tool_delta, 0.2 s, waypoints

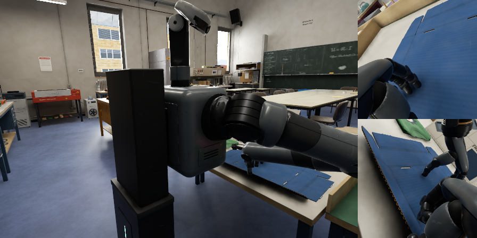R 328 454 851, -1 100 0, 33 0 94, 4, tips 18 20 110, 24 36 73, 6 44 75, -13 40 67. L 408 474 1009, 0 100 1, -99 0 17, 65, tips 15 -8 124, 27 -89 125, 6 -89 124, -16 -89 121. Base. Camera 1292, -1 22 98, 100 2 0

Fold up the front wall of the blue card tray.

R496507497500500500497t499503498i500500500m500500500r500500499 L501503508499501500501t501502500i500501500m500501500r500500500
